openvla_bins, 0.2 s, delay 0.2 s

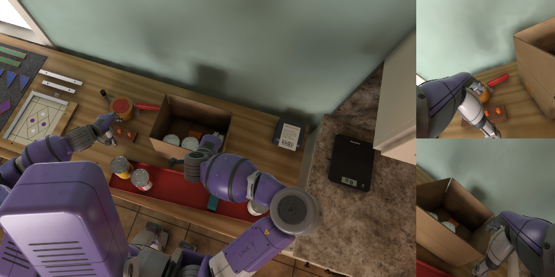R 4 51 970, 9 36 93, 30 -90 32, 82, tips 15 -2 124, 21 96 126, 4 96 125, -13 96 121. L -369 -29 1119, 15 34 93, -6 94 -34, 92, tips 15 7 124, 21 -101 126, 4 -100 126, -13 -101 121. Base. Camera 1219, 1 -34 -94

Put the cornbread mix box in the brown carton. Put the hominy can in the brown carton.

128 129 128 128 128 128 218 128 128 128 128 128 128 128 128 128 128 128 128 128 128 128 128 128 128 245 128 128 128 128 128 128 128 128 128 128 128 128 98 116 128
